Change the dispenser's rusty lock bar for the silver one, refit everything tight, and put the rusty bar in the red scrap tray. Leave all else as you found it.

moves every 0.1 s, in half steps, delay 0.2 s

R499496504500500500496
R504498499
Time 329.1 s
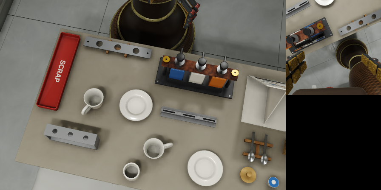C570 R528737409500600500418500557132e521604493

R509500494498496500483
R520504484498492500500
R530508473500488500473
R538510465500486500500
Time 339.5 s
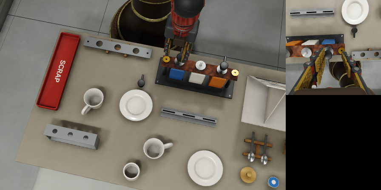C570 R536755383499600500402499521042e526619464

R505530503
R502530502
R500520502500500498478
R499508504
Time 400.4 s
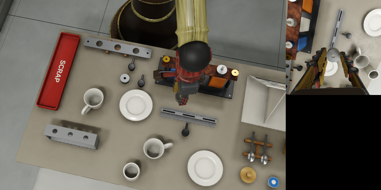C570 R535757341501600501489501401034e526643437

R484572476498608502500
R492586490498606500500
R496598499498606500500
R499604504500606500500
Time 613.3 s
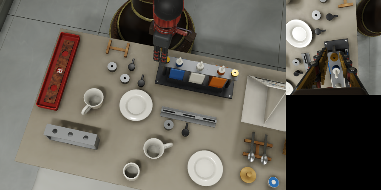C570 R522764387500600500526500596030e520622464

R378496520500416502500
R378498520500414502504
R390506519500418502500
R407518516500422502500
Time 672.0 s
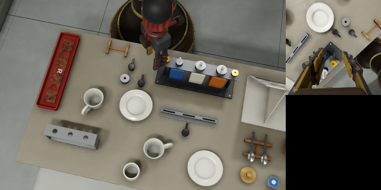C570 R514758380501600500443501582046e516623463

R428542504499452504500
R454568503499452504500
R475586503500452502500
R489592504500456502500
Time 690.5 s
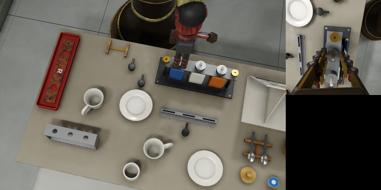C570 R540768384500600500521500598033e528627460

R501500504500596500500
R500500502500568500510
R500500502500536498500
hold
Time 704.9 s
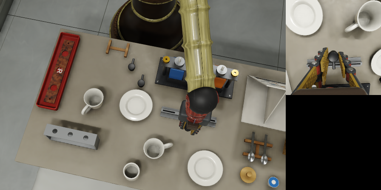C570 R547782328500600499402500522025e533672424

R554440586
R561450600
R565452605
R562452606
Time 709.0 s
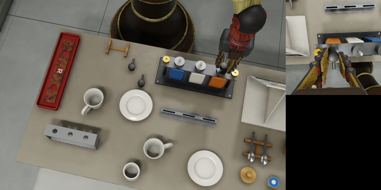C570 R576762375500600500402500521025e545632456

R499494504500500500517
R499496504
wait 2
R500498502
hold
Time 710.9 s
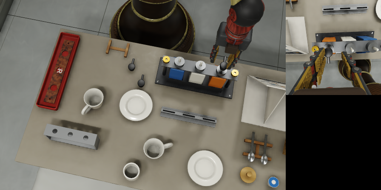C570 R571755376500600500402500521042e542627460

R384496530
R378496528
R378498530
R378496530
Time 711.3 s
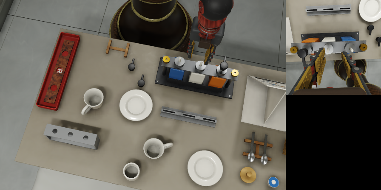C570 R550755381501600499402501521042e532622465

R378496530
R378498530
R382504529
R391510527
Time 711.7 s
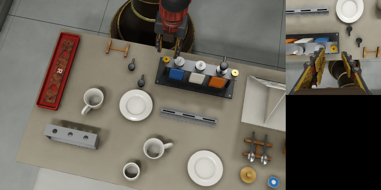C570 R522755387501600499402501521042e518618470

R410530521
R433550517
R459578512
R478594506
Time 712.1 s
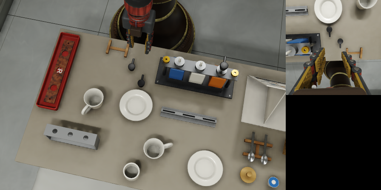C570 R503758392501600499402501521042e512619470

R491598502
R498590502
R501572504
R501554504
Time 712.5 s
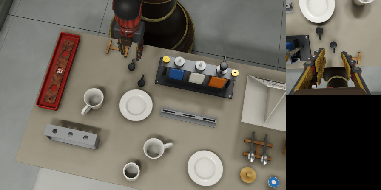C570 R497776393500600500402500521042e508628461

R502534502
R502522502
R502510502
hold
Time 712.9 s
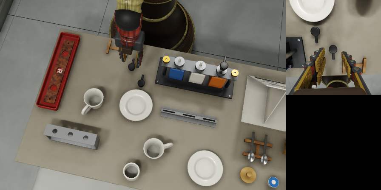C570 R497789393500600500402500521042e507635455

hold
hold
R500502502
R500510502
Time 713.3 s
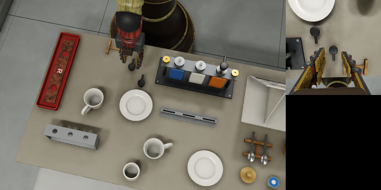C570 R497791393500600500402500521042e507636454

R498522502500502500500
R498530500
R498536502
R500532502
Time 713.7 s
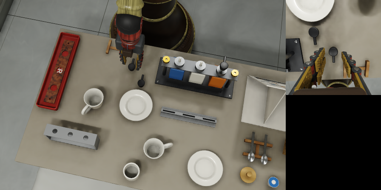C570 R497794393500600500402500522042e506638453

R500524502
R500512502
R499504504
hold
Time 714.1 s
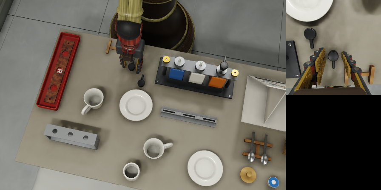C570 R496801392500600500402500522042e506643449

hold
R500496502500500500478
hold
hold
hold
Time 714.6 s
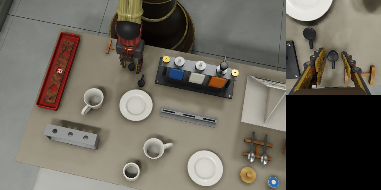C570 R496801393500600500402500522042e505643449

hold
hold
hold
hold
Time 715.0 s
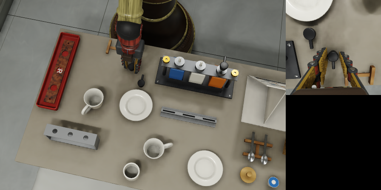C570 R496801393500600500402500522027e506643448

hold
hold
R500490502
R500480502
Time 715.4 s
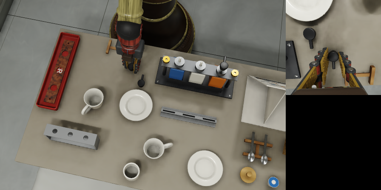C570 R496801393500600500402500522025e506643448

R500462502
R501446504
R500426502
R502412502
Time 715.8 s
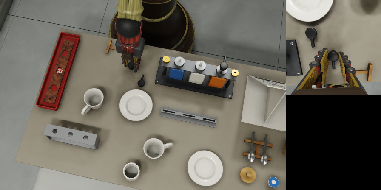C570 R496795393500600500402500522025e506639452

R506398499
R518394500
R538402493
R559420491
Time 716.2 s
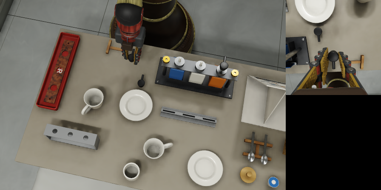C570 R498779393500600499402500522025e508630459

R583440484
R598452479
R606460479
R604462480
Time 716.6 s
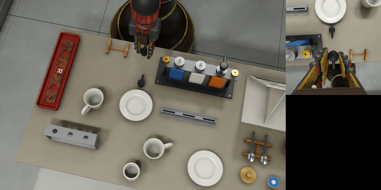C570 R511764390499600500402499522025e514622466

R591468484
R576472487
R559478491
R542484494
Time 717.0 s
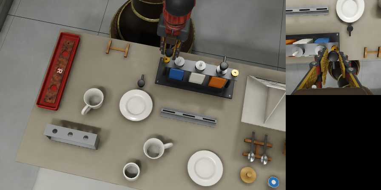C570 R531757385499600500402499522025e523621467

R525496497498498498500
R510504500
Re506504481
hold
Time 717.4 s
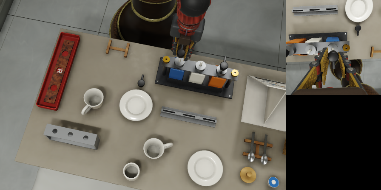C570 R539755384500600500402500521025e527621466

hold
hold
R502498502
R502504502
R500508502
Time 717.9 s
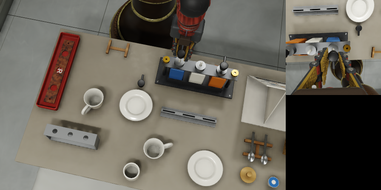C570 R539756384500600500402500521025e527621466

R500510502
R500508502
R499508504
R499506504
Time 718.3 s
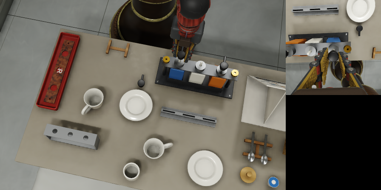C570 R540758383500600500402500521025e528622465

R499508504
R499508504
R501508504
R499510504
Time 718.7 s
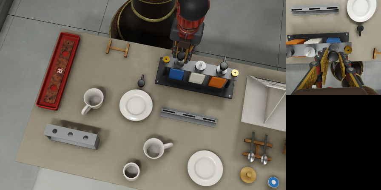C570 R540760384500600500402500521025e528623463

R499512504
R499514506
R501518506
R501520506
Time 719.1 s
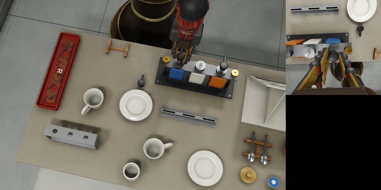C570 R539761384500600499402500521025e528623463

hold
R501512506
hold
hold
R499506504
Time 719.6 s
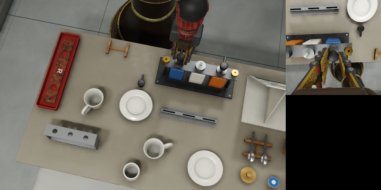C570 R539763384500600499402500521025e528624462

R499500504
R499496504
R499494504
R499492504
hold
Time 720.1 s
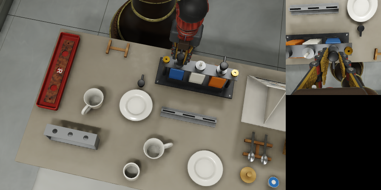C570 R539762384500600500402500521025e528624462

hold
R499494504500500500517
R499496504
hold
hold
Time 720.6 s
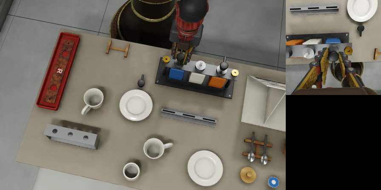C570 R539762384500600500402500521025e528624463

R500498502
hold
hold
hold
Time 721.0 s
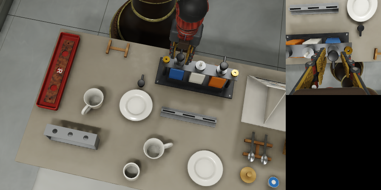C570 R539762384500600500402500521042e528624463

hold
R499488504
R499480504
R500466502
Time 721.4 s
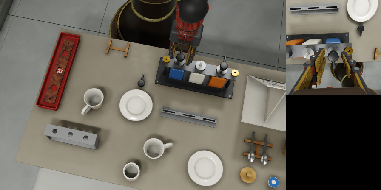C570 R539763384500600500402500521042e528624462

R499460504
R492466500
R478478500
R461490492
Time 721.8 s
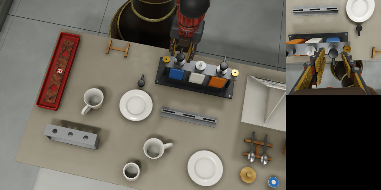C570 R539756384500600500402500521042e527621465

R443494489
R424498485
R410498482
R406506483
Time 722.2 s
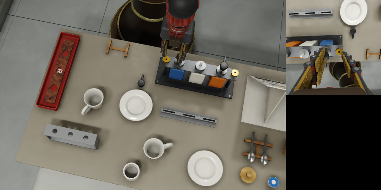C570 R528755381500600500402500521042e522621464

R411518484
R427540487
R447558489
R470580496
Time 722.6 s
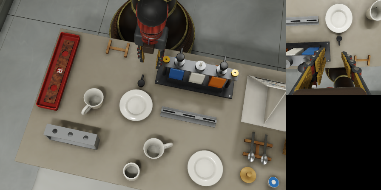C570 R512758377501600500402501521042e516623461

R486594499
R495594503
R500580502
R501562504
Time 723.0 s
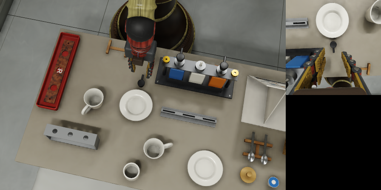C570 R506775375501600500402500521042e512632453

R501548504
R502532502
R502520502
R500508502
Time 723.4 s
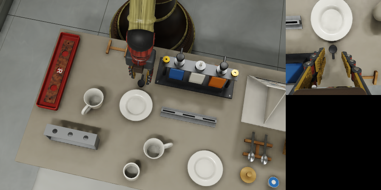C570 R506788376500600500402500521042e511640447

hold
hold
hold
R501502504
R501510504
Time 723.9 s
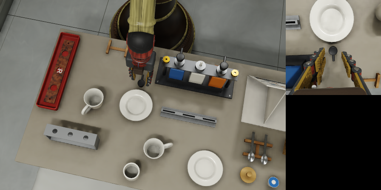C570 R506791375500600500402500521042e511642445

R500522502
R500532500500498500500
R500534502
R500532502
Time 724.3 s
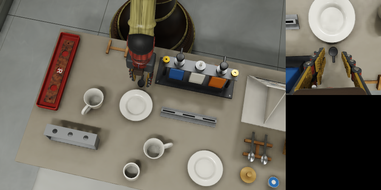C570 R506794376500600500402500521042e511644444

R500522502
R499514504
R499504504
hold
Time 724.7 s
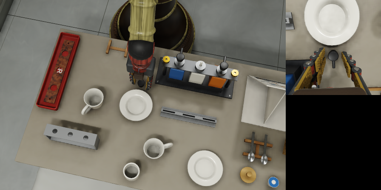C570 R506801375500600500402500520042e511649441

R500496502
R500496502500500500478
hold
hold
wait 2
